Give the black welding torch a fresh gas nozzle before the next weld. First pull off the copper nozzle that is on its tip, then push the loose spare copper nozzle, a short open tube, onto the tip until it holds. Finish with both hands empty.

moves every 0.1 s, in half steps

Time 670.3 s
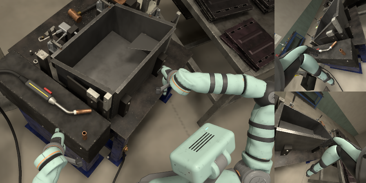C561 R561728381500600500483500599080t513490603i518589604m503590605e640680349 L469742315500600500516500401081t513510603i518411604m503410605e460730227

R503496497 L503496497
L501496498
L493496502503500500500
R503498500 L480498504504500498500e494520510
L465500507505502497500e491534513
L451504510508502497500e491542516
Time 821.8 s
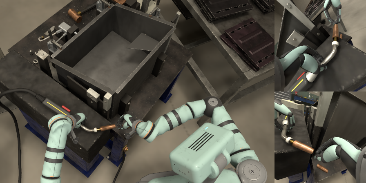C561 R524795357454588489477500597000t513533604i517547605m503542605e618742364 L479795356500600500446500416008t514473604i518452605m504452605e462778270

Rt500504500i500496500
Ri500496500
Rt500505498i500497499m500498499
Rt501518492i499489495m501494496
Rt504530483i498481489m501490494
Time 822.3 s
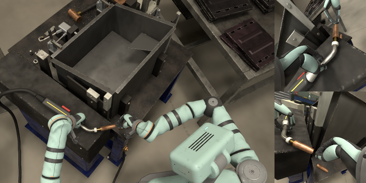C561 R524795357454588489477500597000t513538604i517544605m504540604e618742364 L479795356500600500446500416008t514473604i518452605m504452605e462778270

Rt503521489i499486493m501493496
Rt502511495i500492497m500497499
Rt500501499i500498499m499500500
Rt500498500i500499500m499501501
R498498499i499500500
R496498499i500499500
R491496498
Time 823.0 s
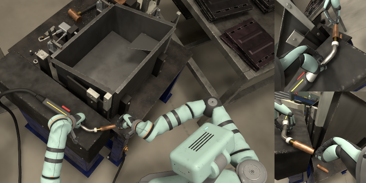C561 R523795357454588489477500597000t513537603i518545606m503540605e618742364 L479795356500600500446500416008t514473604i518452605m504452605e462778270

R487496494
R484496491
R482496490500500500500
R479496490t499502499
R477496490
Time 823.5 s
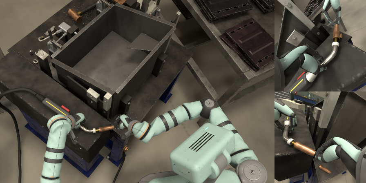C561 R519795356455589489477500597000t512535604i518541604m503540605e614743362 L478795356500600500446499416008t513474604i518454605m504453605e462778270

R477496490 Lt506462478i498523486
R477496490t500503499i501504502
R474496490i501505502
R475496492
R478496492t501503499
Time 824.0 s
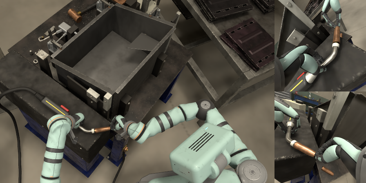C561 R515795355455589489477500597000t511533604i517539603m503541605e610743360 L477795356499600500447499415009t509477604i517456604m504455604e462778270

R481496491i502506502
R485496493i502507502
Rt501503498
Rm500499499
Ri502508503
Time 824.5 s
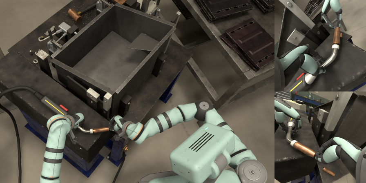C561 R513795355455589489477500597000t510532603i517538602m503540605e608743360 L477795356499600500447499415008t506479604i517458603m504457603e462778270

Rt501503499
R490496494
Ri502509503
R489496491
R488496489t500503499e485496493
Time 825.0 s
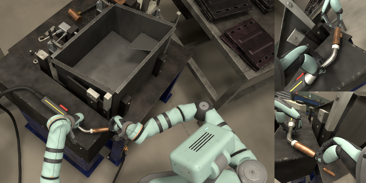C561 R513795354455588489477500597000t510532603i517538602m503540605e608744360 L477795356499600500447499415008t506479604i517458603m504457603e462778270

R488496489i502509504
R488496489
R488498489499500502500
hold
hold
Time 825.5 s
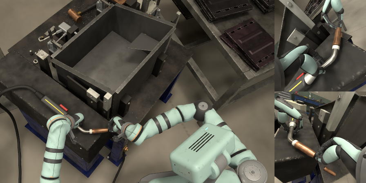C561 R512795353455588489477500597000t510532603i517537602m503540605e607743359 L477795356499600500447499415008t505479604i517459602m504458602e462778270

Lt513456479i499517490
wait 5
Ri503510504
hold
hold
hold
hold
R500496497
R508496499
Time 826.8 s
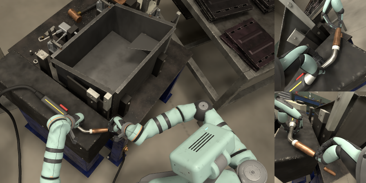C561 R513795353454588489477500597000t510533603i518539602m503540605e607743359 L477795356500600500447499415008t504480604i517460603m504458602e462778270

R516496503
R524494505
R526494507i501504502 Lt512458479i499520488
R520496504i499501500 Li499522486m500510494
R511496502i499498500
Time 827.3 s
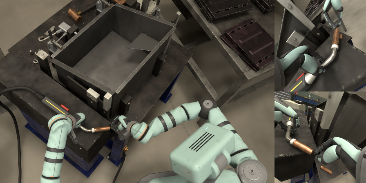C561 R518795355454588489477500597000t511534603i519546605m503541605e613743362 L478795356500600500447500415008t506477604i517456604m505455603e462778270

R506496500t499493501i499499500m500501500
Rt499496501i499498500 Lt510460480
Ri499498500m500501501
Rt500499501i500498500
Rt501501500i500498500
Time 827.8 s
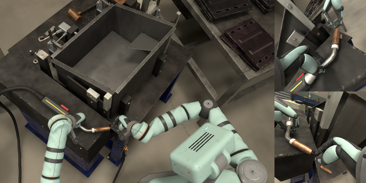C561 R518795355454588489477500597001t510529604i518543606m503542606e613743362 L478795356500600500447500415008t506477604i517456604m505455603e462778270

hold
Rt501503501
Rt501497501i500508500m500508500
Rt501491501i500516501m500513500
Rt501486500i500518500m500514499
Rm500514500
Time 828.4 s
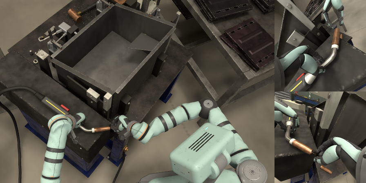C561 R518795355454588489477500597017t511523605i518555606m503553605e613743362 L478795356500600500447500415008t505477604i517456604m505455603e462778270

hold
Rt501498500
Rt501499500
Lt509461480i499523485
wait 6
R500498497
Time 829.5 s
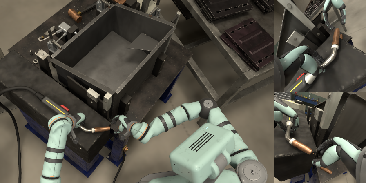C561 R518795355454588489477500597032t513517605i518561606m503562606e613743362 L478795356500600500447500415008t505477604i517456604m505455603e462778270

R493498496
R484496494501502498500
R473496492501504496500e462492486
R465496491501504496500e455492479
R464496490501504496500
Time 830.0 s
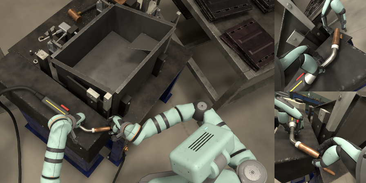C561 R511795354457590491480500598032t513517605i518561606m503562606e606742359 L478795356500600500447500415008t505477604i517456604m505455603e462778270

R470496492501504496500
R480498493
R488496495501502498500 Lt508461481m499511494
hold
hold
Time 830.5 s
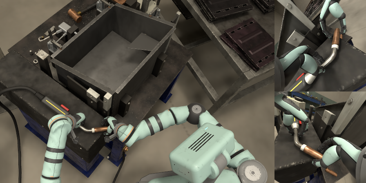C561 R506795353459591492481500598032t513517605i518561606m503562606e599742355 L478795356500600500447500415008t505477604i517456604m506455603e462778270

hold
Rt500505500i499495500m500495500
Rt500506500i499494500m500494500
Ri500494500m500494500
Rt500505500i500494500m500494500
Rt500504500i500494500m500494500
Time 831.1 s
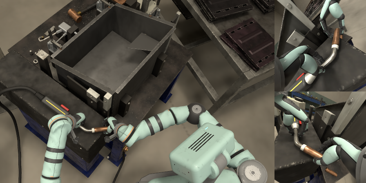C561 R507795353459591492481500598018t513523605i518554606m503554606e599742355 L478795356500600500447500415008t505477604i517457604m506455603e462778270

Rt500504500i500494500m500494500
Rt500500499i500499500m500494500
Rt500504499i500495499m500498499
Rt501510497i499493497m500497498
Rt501515496i499489496m501496497
hold
Rm501495498
Rm500495498
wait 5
R504496498
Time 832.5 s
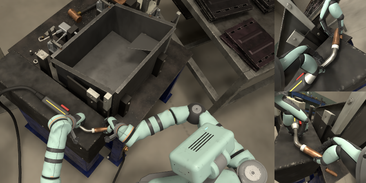C561 R506795353459591492481500598013t513525604i517551605m503551606e599742355 L478795356500600500447500415008t505477604i517457604m506455603e462778270

R508496499
R511498499
R513498501
Lt508462482i498523485m498512493
R508496499
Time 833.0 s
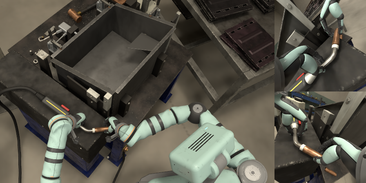C561 R508795353458591492481500598013t514526604i518551606m503552606e601742356 L479795356500600500447500415008t506477604i518456604m506455603e462778270

hold
hold
R504498498t499510497i500491498
R500498497t499504499i500496499m500498499
R497496497t500499500i500501500m500501500
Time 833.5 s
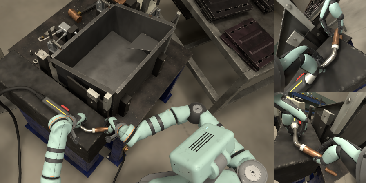C561 R507795353459591492481500598013t514525604i518552606m503552606e600742355 L479795356500600500447500415008t505477604i518457604m503455603e462778270

R494496498t500499500 Lt507462482m501511493
Rt500499500i500502500m500502500
Rt501498500i500502500m500503500
R501492498t501496500i500505500m500505500
R506484500t500489500i500510500m500510500
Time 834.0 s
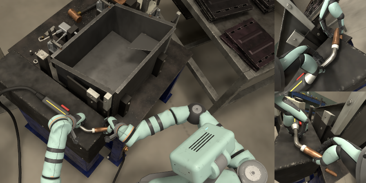C561 R507794353459591492481500598022t514521605i518556606m503556606e599742355 L479795356500600500447500415008t505477604i518457604m504455603e462778270

R513472498t499491500
R520458496t499495500
R532448488t499499500i500502499m500502499e524464518 L499498502
R545442478e528456519 L495498503
R555438471500500500500 L488498511
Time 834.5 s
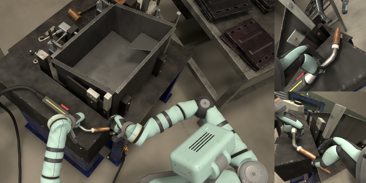C561 R515781349458590492481500598036t513515605i518563605m503563605e605734359 L478795357500600500447500415008t505477604i518457604m504455603e462778271

R556442466 L479498518e502504525
R545458473 L469498526500504500500t506462482e502502534
R529472482 L463498534
R515484492 L456498538502504501500
R505494497 L453498539502506501500
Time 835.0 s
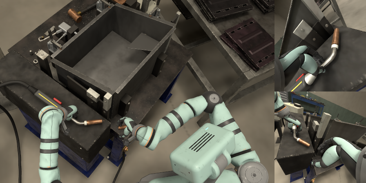C561 R523773344458590492481500598036t513515605i518563605m503563605e610726361 L467795366501600499445500417008t505477604i518456604m504456603e462777279

L453496539
L456498538502504501500
L464498532502504501500
L473498525502504501500
L481498515
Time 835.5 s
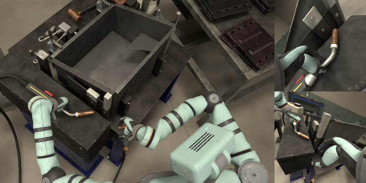C561 R523773344458591492481500598036t513515605i518563605m503563605e610726361 L457795375501600500443500418009t506477604i518456604m504456603e462773290

L489498509
Lt504462482i497524484
L500498500
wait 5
R500498500 Lt503462482i497524484
hold
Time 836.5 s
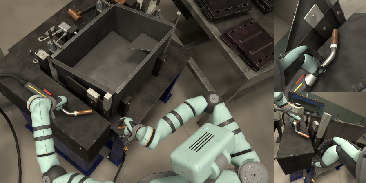C561 R523773344458591492481500598036t513515605i518563605m503563605e610726361 L456795376500600500443500418009t506477604i518456604m504456602e462772292

hold
hold
Lt500479493i499513493m500505497
Lt501500500i500501500m500501500
Lt500501500i501499500m500499500
Lt501501500i503499500m500498500
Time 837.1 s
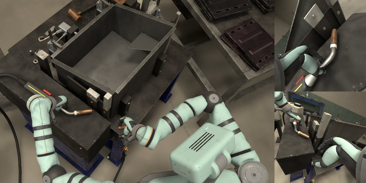C561 R523774345458591492481500598036t513515605i518563605m503563605e610726361 L456795376500600500442500418013t506480605i517454604m504455603e462772292

Lt500501500i501498500m500498500
Lt500502500i501498500m500497500
Lt503505499i501489500m500490501
Lt505508500i500483501m500484502
Lt505510500i500481501m499482502
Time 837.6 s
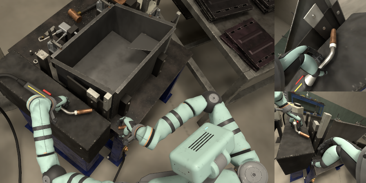C561 R523773345458591492481500598036t513515605i518563605m503563605e610726361 L456795376500600500442500418031t509485604i518441605m504442604e462772292

Lt504507500m499487501
hold
Lt501501500m500497500
Li499499500
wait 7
L501490498
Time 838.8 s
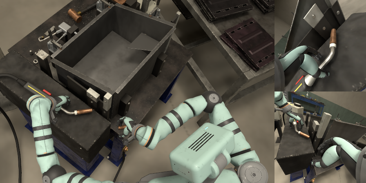C561 R523774345458591492481500598036t513515605i518563605m503563605e610726361 L456795376500600500442500418046t512491604i517432605m504432605e462772292

L503484497
L503474497
L503462497e496488510
L504448493
L505438486
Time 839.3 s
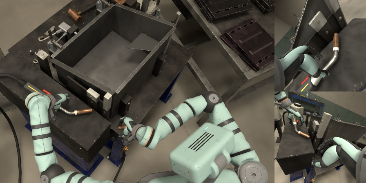C561 R523774345458591492481500598036t513515605i518563605m503563605e610726361 L456787375500600500442500418046t512491604i517432605m504432605e460769292

L504430474
L506424466
L507426461
L506432463
L505446473e489474488
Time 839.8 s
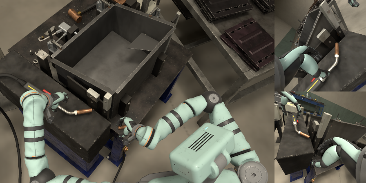C561 R523773344458591492481500598036t513515605i518563605m503563605e610726361 L457769367500600500442500418046t512491604i517432605m504432605e454757285

L504464483
L504480490
L502490494
hold
hold
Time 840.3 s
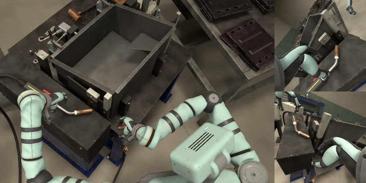C561 R523774345458591492481500598036t513515605i518563605m503563605e610726361 L457764364500600500442500418046t512491604i517432605m504432605e453755284

hold
hold
hold
hold
hold
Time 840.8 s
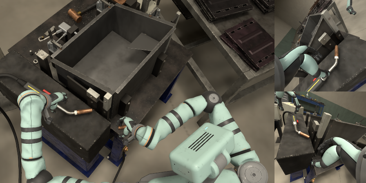C561 R523774345458591492481500598036t513515605i518563605m503563605e610726361 L457764364500600500442500418046t512491604i517432605m504432605e453755284

hold
hold
hold
hold
hold
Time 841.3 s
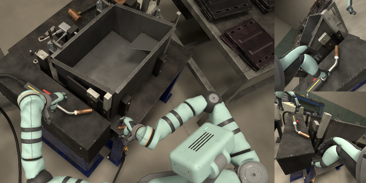C561 R523774345458591492481500598036t513515605i518563605m503563605e610726361 L457764364500600500442500418046t512491604i517432605m504432605e453755284

done
